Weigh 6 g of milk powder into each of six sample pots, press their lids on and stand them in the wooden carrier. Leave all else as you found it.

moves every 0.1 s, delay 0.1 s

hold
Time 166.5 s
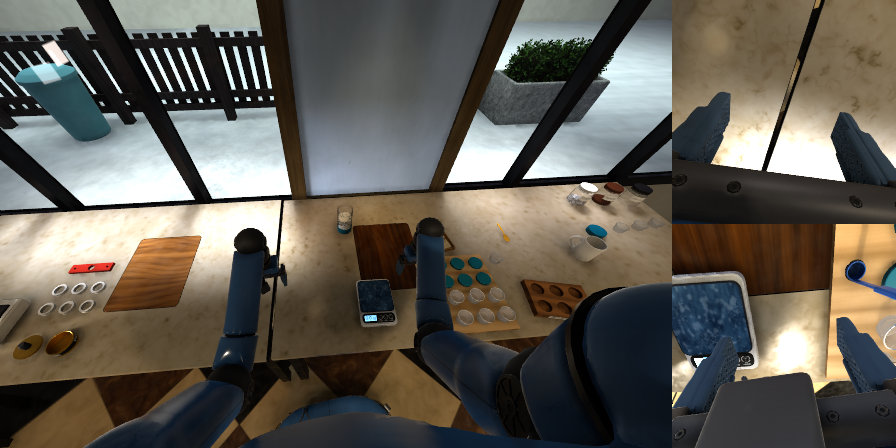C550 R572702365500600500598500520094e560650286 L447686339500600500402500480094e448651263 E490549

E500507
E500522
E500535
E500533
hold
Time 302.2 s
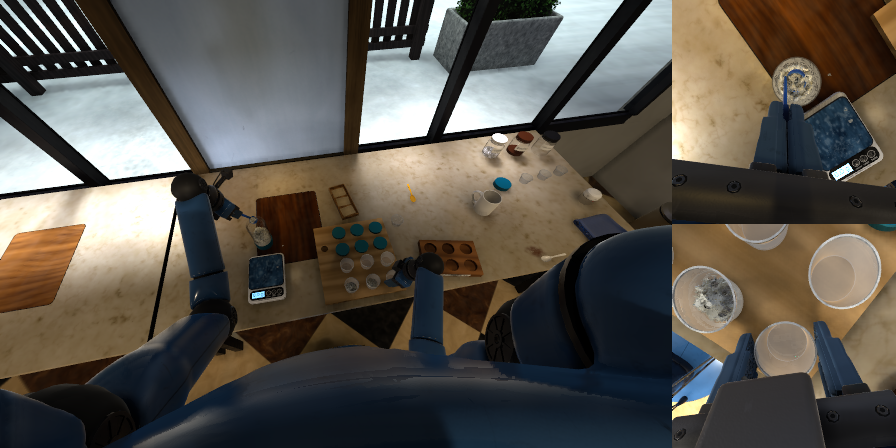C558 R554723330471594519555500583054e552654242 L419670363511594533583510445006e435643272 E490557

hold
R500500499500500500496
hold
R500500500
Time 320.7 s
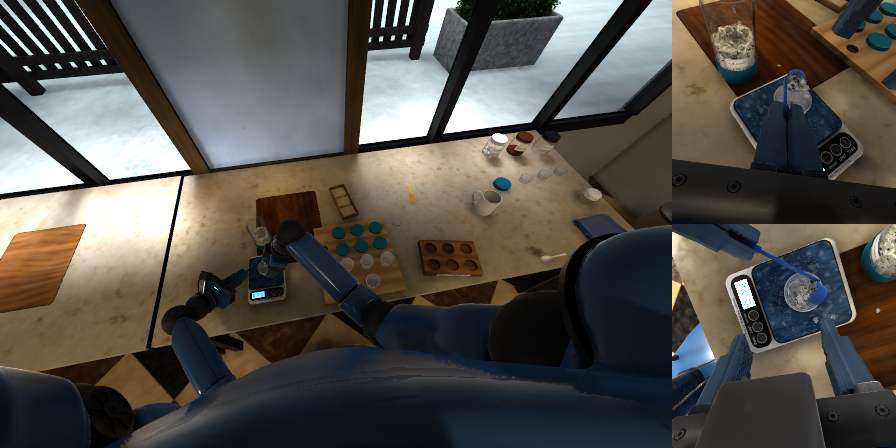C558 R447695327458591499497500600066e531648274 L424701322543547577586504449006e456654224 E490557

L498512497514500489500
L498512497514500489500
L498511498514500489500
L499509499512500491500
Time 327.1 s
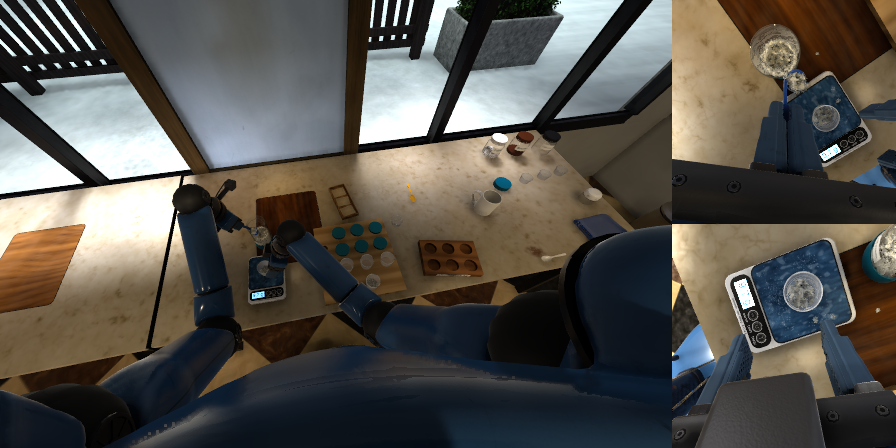C558 R447695327458591499497500600066e530648274 L423670351508595530582511444006e439647264 E490557

L509526469501500499500
L509531472502500498500
L508532472502500498500
L507530474503500498500
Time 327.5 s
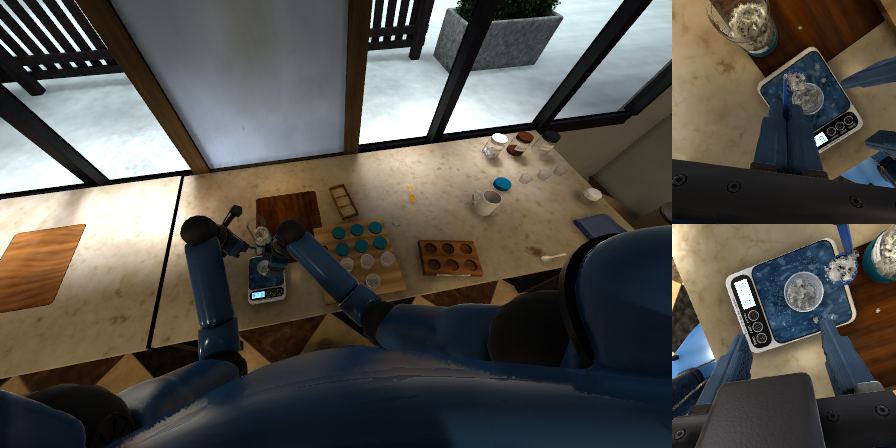C558 R447695327458591499497500600066e531648274 L428683336510594531582510444006e444653247 E490557

L503522481507500495500
L498514487511500491500
L496509491513500490500
L495508493514500490500
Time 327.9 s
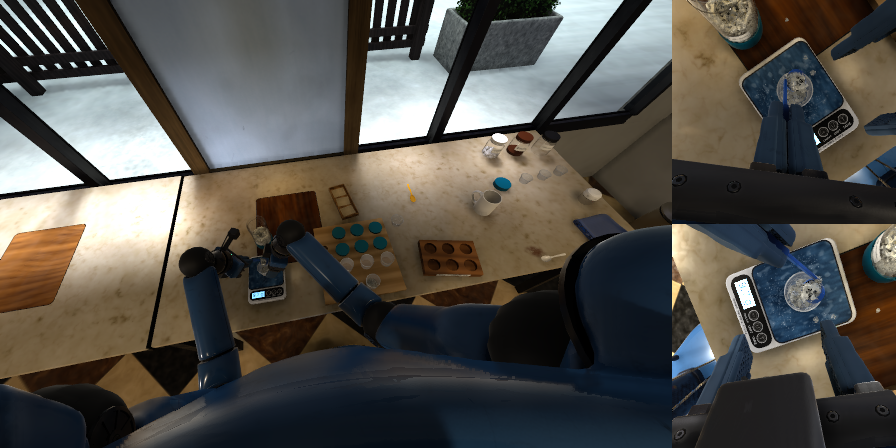C558 R447695327458591499497500600066e531648274 L428692328519588543583509445006e448654232 E490557

L495509494514500489500
L496510494514500489500
L496509495512500491500
L497506496510500493500
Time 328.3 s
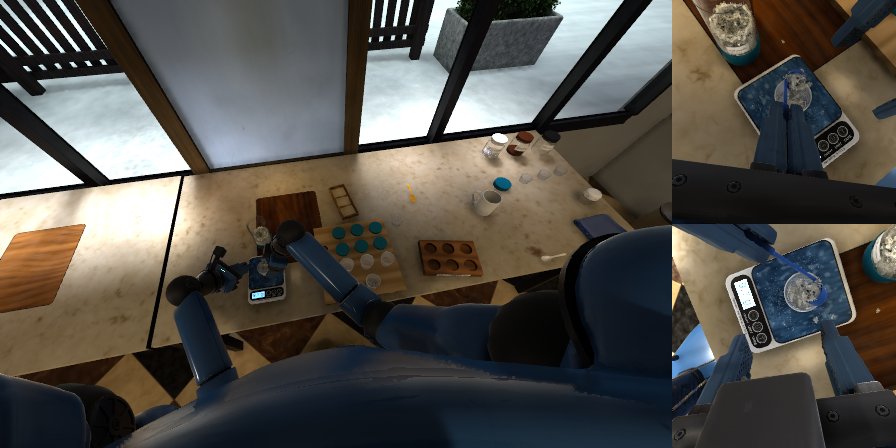C558 R447695327458591499497500600066e531648274 L426696325531573560585507447006e453654225 E490557

L499503498506500496500
hold
L500500500
hold
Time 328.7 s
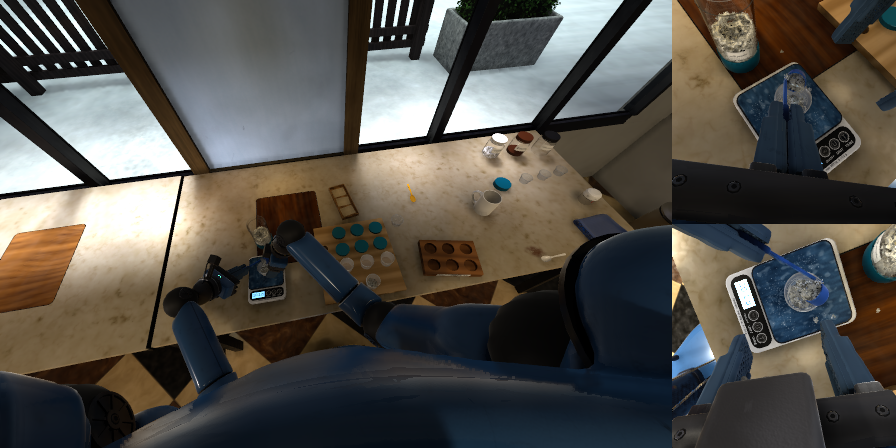C558 R447695327458591499497500600066e531648274 L426697325535567566585507448006e455654223 E490557

hold
hold
hold
hold
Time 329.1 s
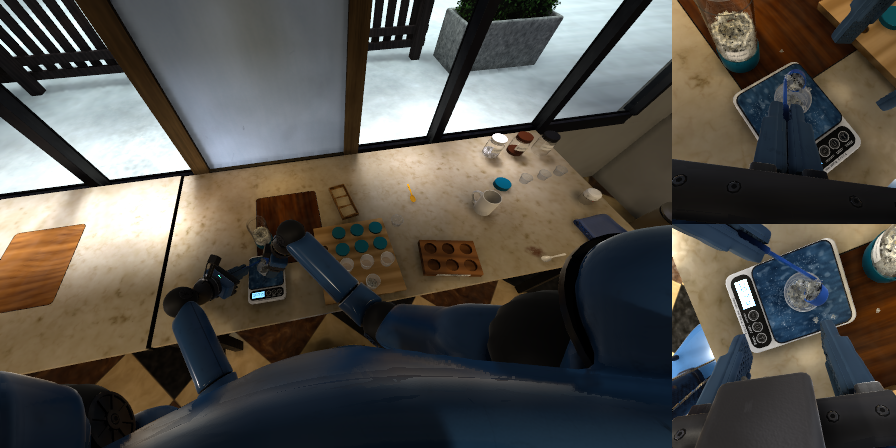C558 R447695327458591499497500600066e531648274 L426697325535567566585507448006e454654223 E490557

hold
L498508497508500493500
L496514495514500488500
L498504498503500497500
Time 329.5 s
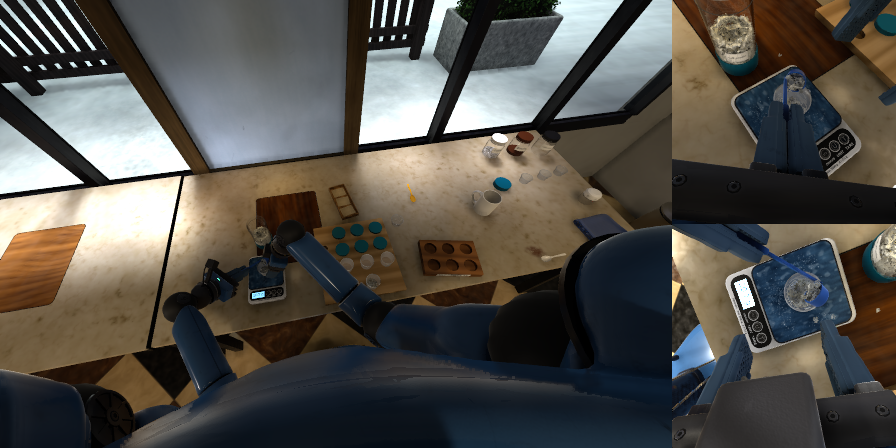C558 R447695327458591499497500600066e530648274 L425699324539559570585505448006e455654223 E490557

L502491503489500509500
L503491504489500509500
hold
L500499500
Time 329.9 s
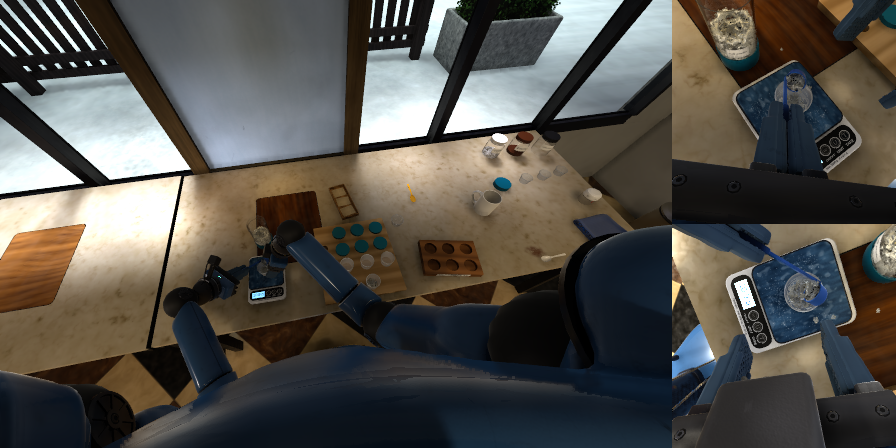C558 R447695327458591499497500600066e531648274 L426698325535567565585506447006e454654224 E490557

hold
hold
hold
L501496501497500503500
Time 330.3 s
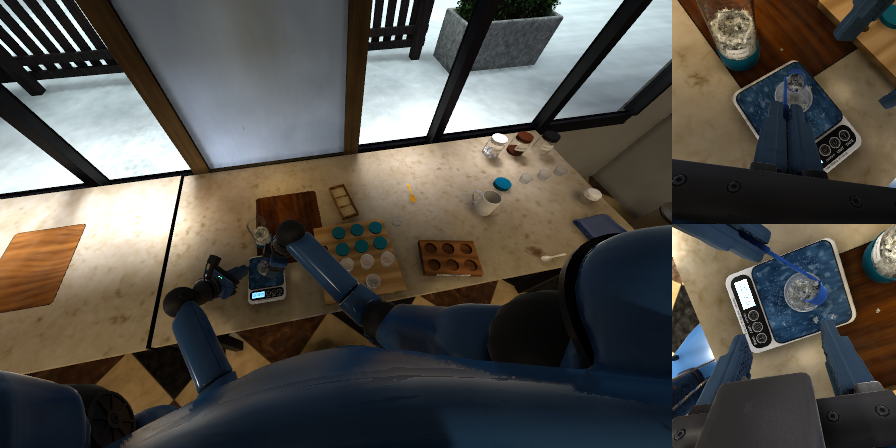C558 R447695327458591499497500600066e531648274 L426698325535567565585506448006e454654224 E490557

L503493503493500506500
L504491505489500508500
L504490506488500509500
L502486508489500509500
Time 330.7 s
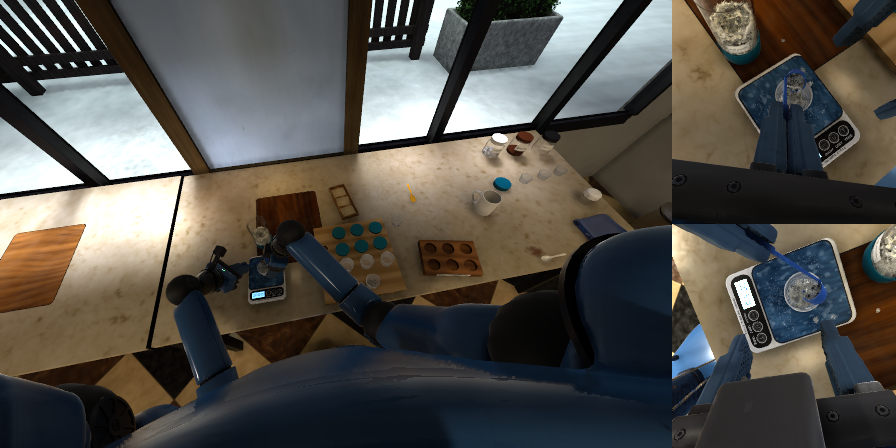C558 R447695327458591499497500600066e531648274 L427695326528578556584508447006e452654225 E490557

L500482511490500508500
L498474518490500507500
L496467524491500506500
L495463528492500506500
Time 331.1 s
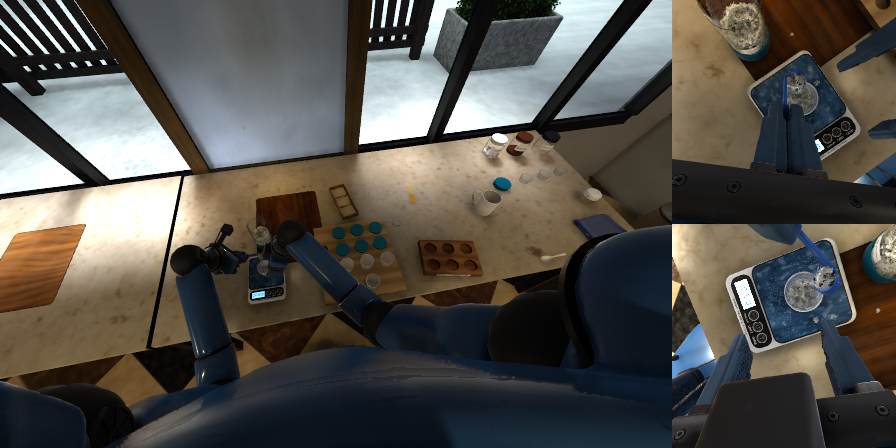C558 R447695327458591499497500600066e531649274 L426685333518588543583509446006e447654234 E490557

L495464530492500506500
L494471535493500505500
L492480539495500503500
L490490542498500502500
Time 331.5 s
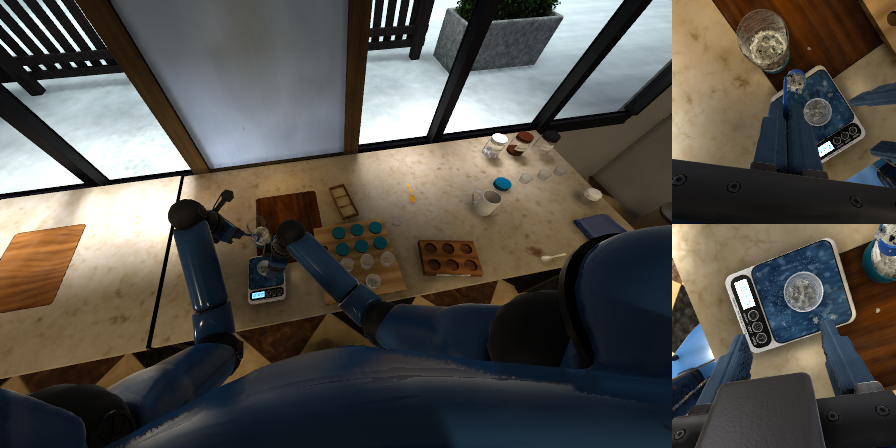C558 R447695327458591499497500600066e531648274 L423671347511594533583509445006e440650256 E490557

L489498541
L492501531
L495501519
L498501509
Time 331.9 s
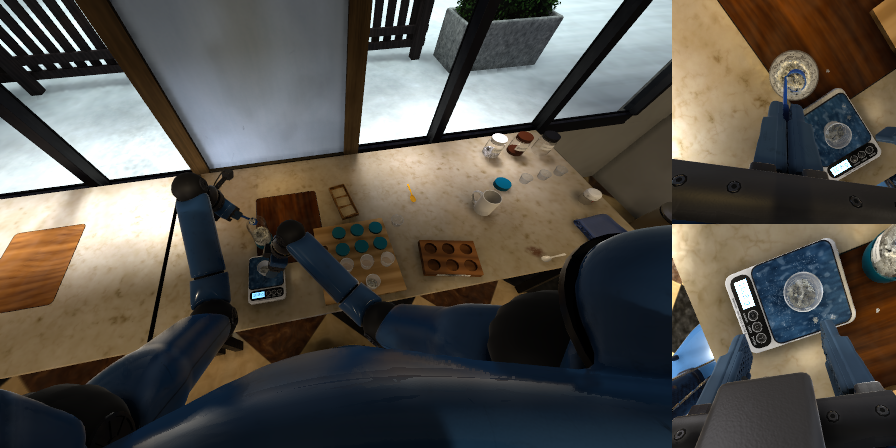C558 R447695327458591499497500600066e531648274 L419670362510594532583510445006e436643272 E490557

hold
hold
hold
hold
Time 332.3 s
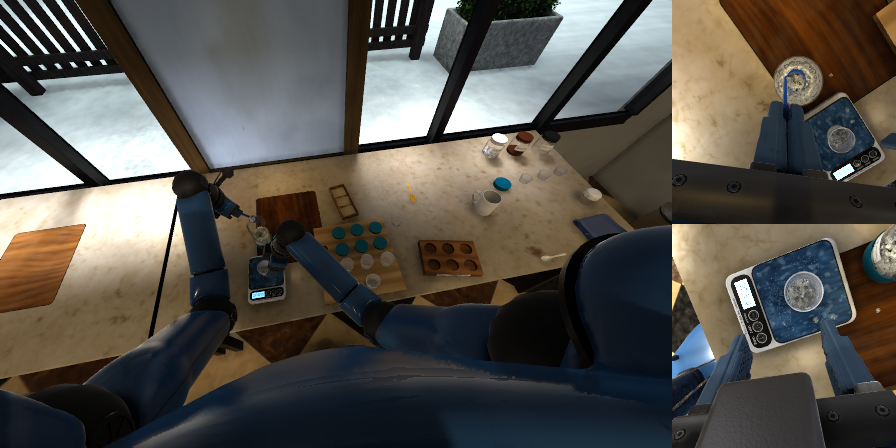C558 R447695327458591499497500600066e531648274 L419670364510594532583510445006e435642274 E490557

hold
R496505502500502499500
R491511505500504498500
R484520510499508497500
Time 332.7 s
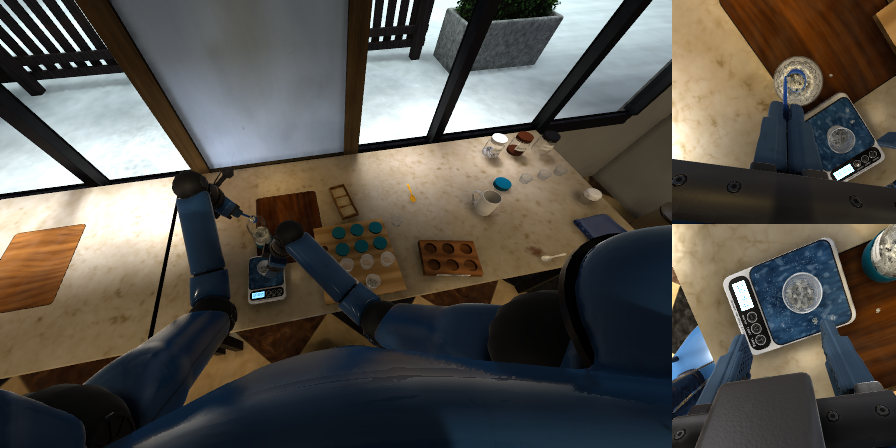C558 R446696328459591500499500600066e530648274 L419670364510594532583510445006e435643273 E490557

R479529514499510495500
R480530513500509495500
R483527509500507496500
R487525505500504498500
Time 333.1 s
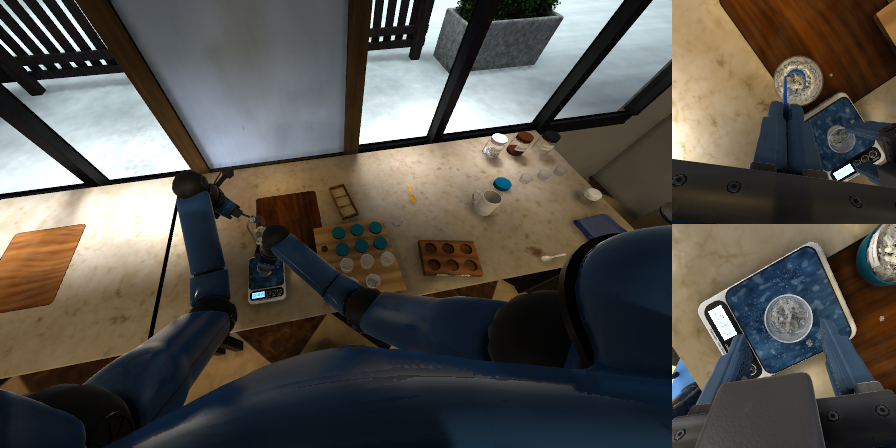C558 R438708333465594504512501599066e521643280 L419670364510594532583510445006e436643273 E490557

R490523503
R493519501
R495514501
R498508500
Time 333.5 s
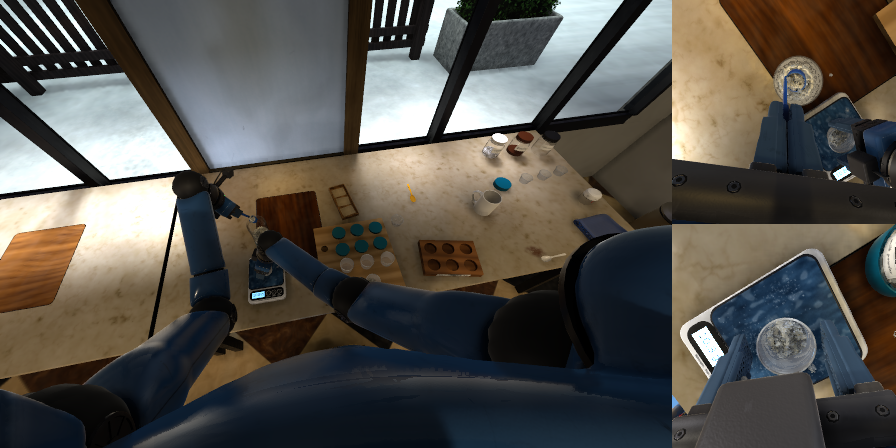C558 R433718334467594504514501599066e513638284 L419670364510594532583510445006e435643273 E490557

hold
hold
R500499500500501500496
hold
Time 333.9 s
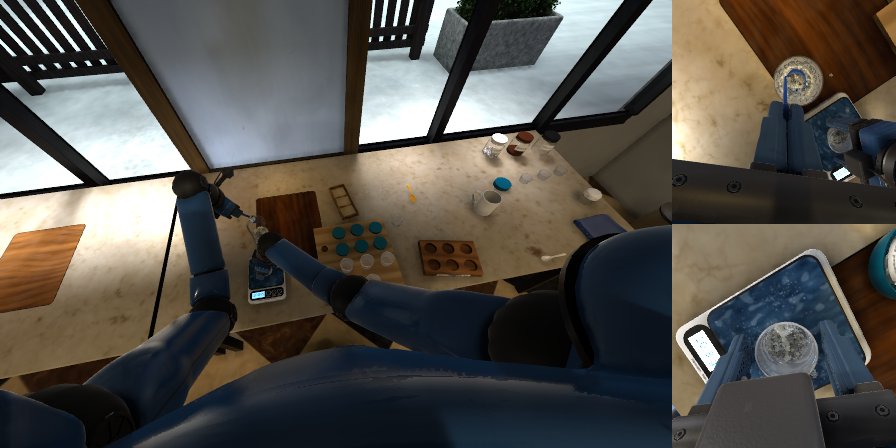C558 R433719334466594505515500599066e512637285 L419670364510594532583510445006e435643273 E490557

hold
R500500500500500500496
hold
R500500500500500500496
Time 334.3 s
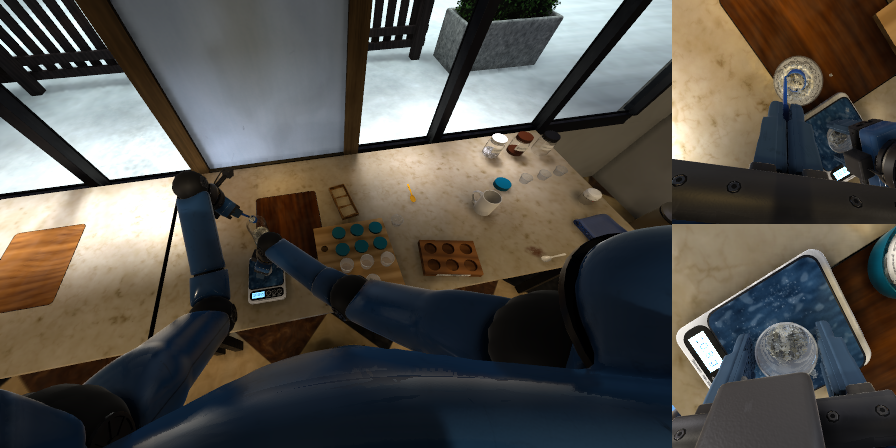C558 R433719334466594505515500599058e512637285 L419670364510594532583510445006e435643273 E490557

hold
R501499500500500500496
hold
R500500499500500500496
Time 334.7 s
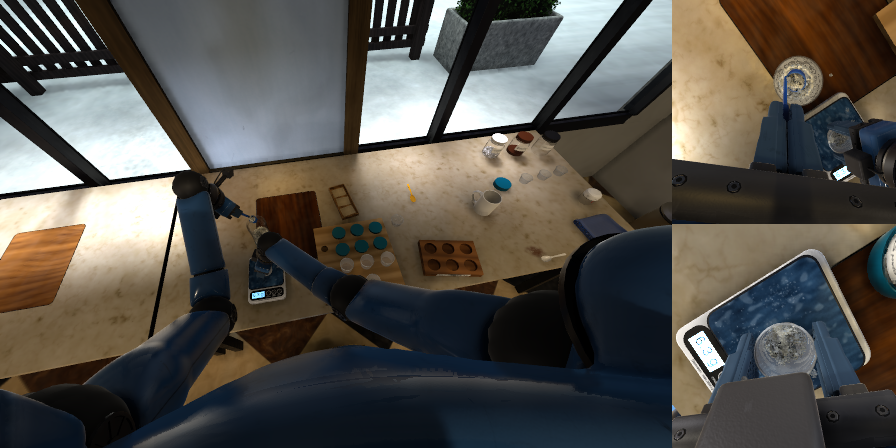C558 R433719334466594505515501599052e512637285 L419670364510594532583510445006e435643273 E490557

hold
R500500500
hold
hold
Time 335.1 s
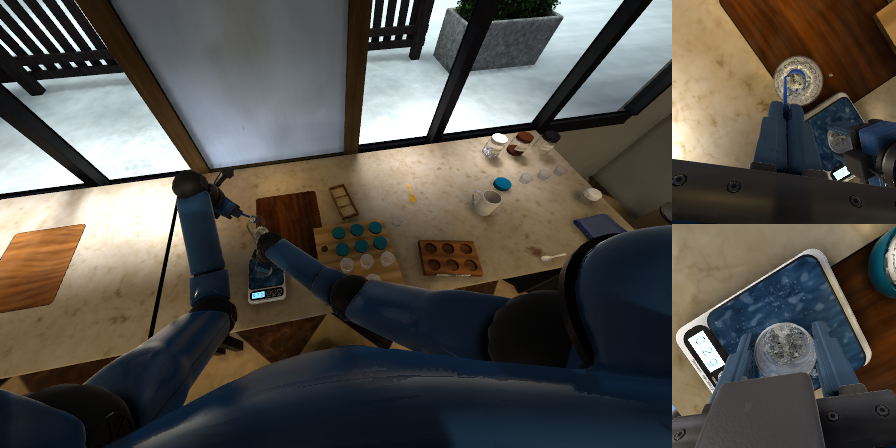C558 R433719334466594505515501599051e512637285 L419670364510594532583510445006e435643273 E490557

hold
R500491500
R503482500
R518479499500501500500
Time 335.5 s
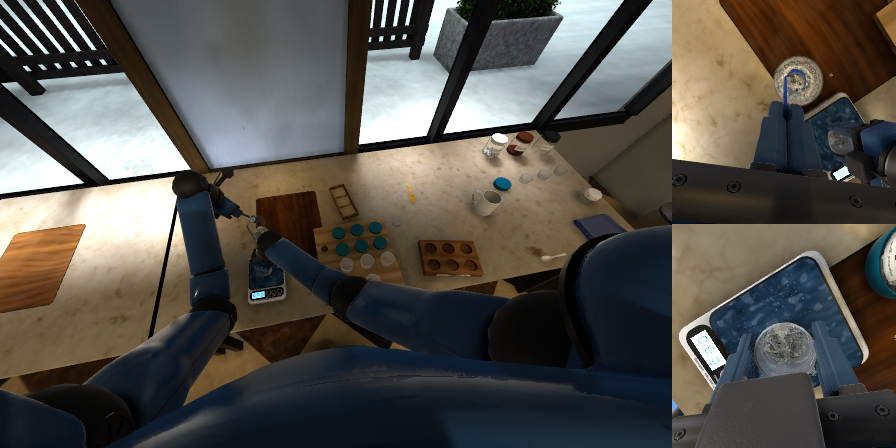C558 R433718334466594505515500599051e513637285 L419670364510594532583510445006e435643273 E490557

R534480498500503500500
R546487496500505500500
R553495496500506500500
R555500497500506500500
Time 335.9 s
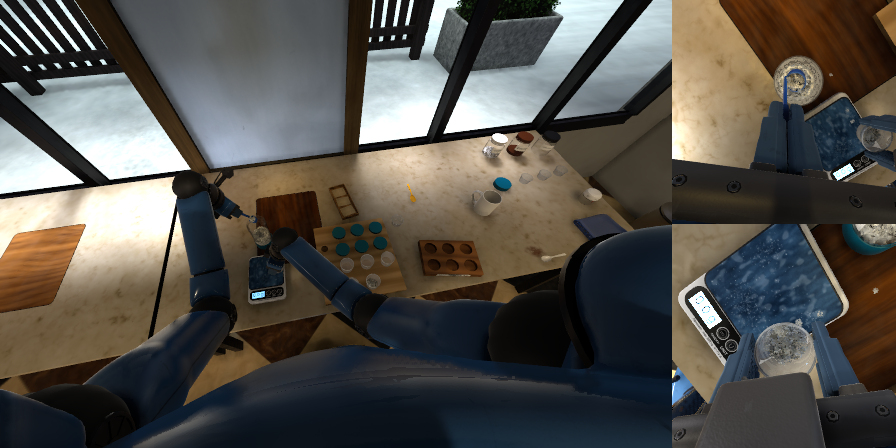C558 R449710334467594507521500598051e525646278 L419670364510594532583510445006e435643273 E490557

R555500497500505500500
R554500497500505500500
R554500496500506500500
R555500496500506499500
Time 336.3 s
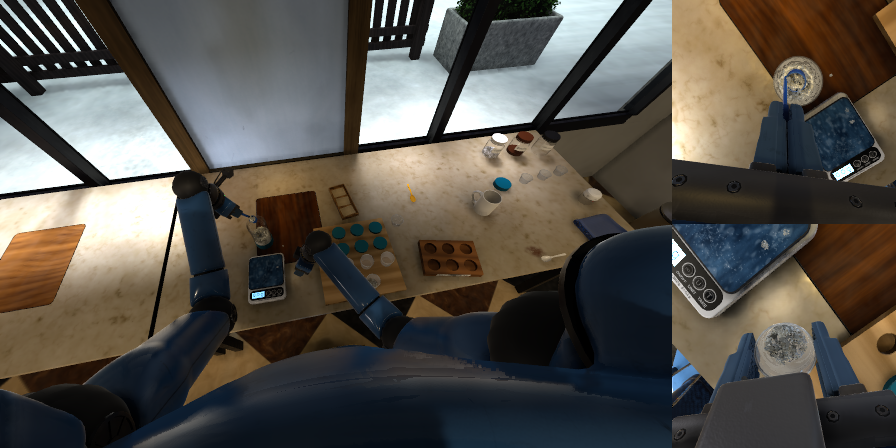C558 R470709333467594509528500596051e542652267 L419670364510594532583510445006e435643273 E490557

R555500497500506499500
R554500497500506500500
R554500497500506500500
R554500497500505499500
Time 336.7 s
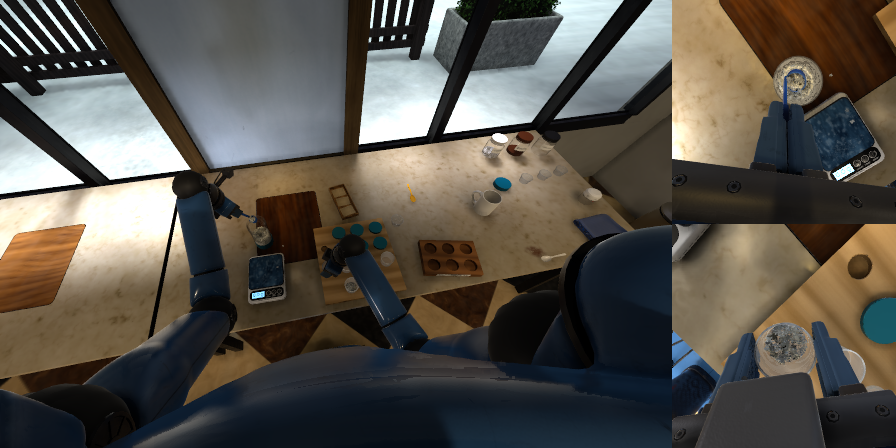C558 R494709332468594512536501593051e552654255 L419670364510594532583510445006e435643273 E490557

R555500497500505499500
R555500497500506499500
R555500497500506499500
R555500497500506499500
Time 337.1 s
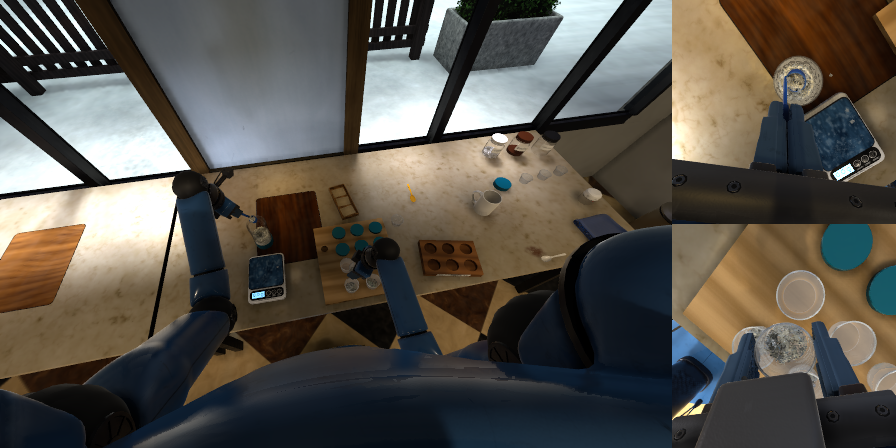C558 R521709331469594515545501589051e556654245 L419670364510594532583510445006e435643273 E490557

R554500497500506500500
R554500497500506499500
R552502498500505499500
R539511499500504499500
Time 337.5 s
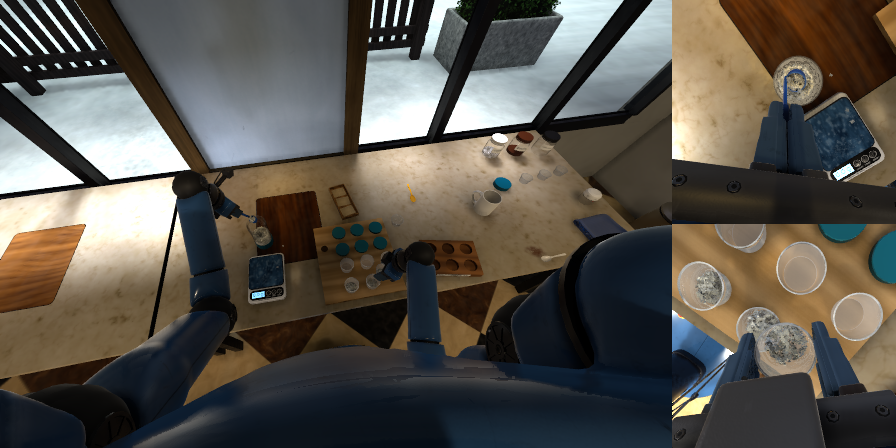C558 R542709330470594517552501586051e554654240 L419670364510594532583510445006e435643273 E490557

R524522500500503499500
R511528500
R503527500
R500520500
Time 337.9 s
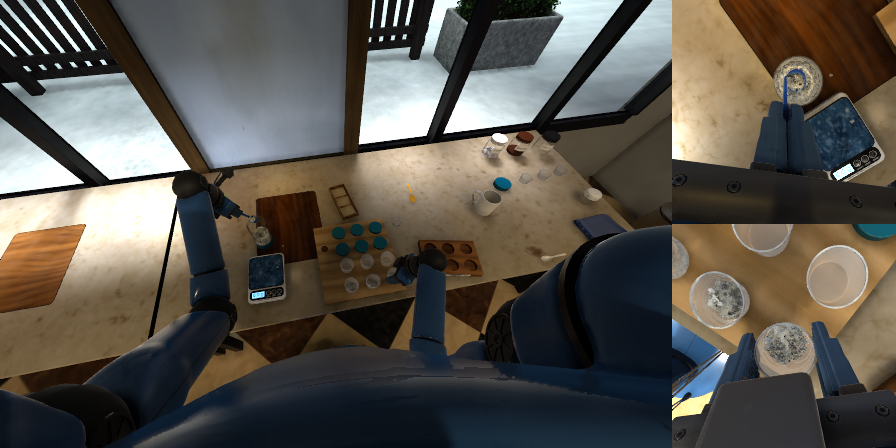C558 R554717330471594519555500583051e552654242 L419670364510594532583510445006e435643273 E490557

R500511500
hold
hold
hold
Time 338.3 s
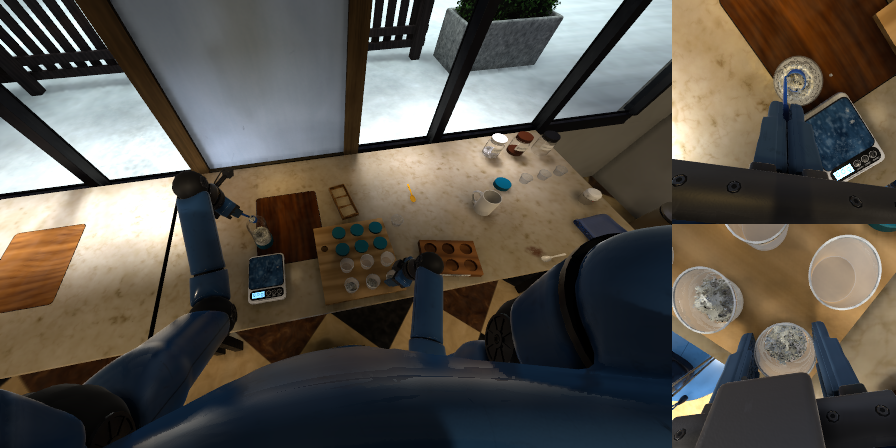C558 R554723330472594519555500583051e552654242 L419670364510594532583510445006e435643273 E490557

hold
hold
R500500500500500500515
hold
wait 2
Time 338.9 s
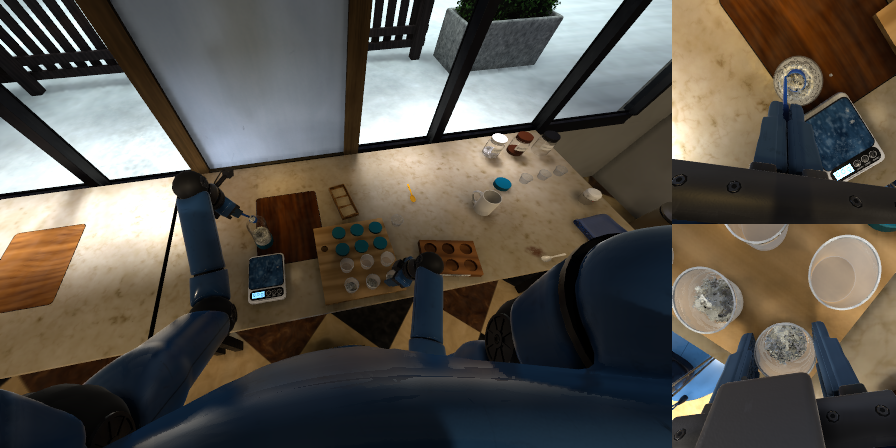C558 R554723330472594519555500583051e552654242 L419670364510594532583510445006e435643273 E490557

hold
hold
R500497499
R500491499
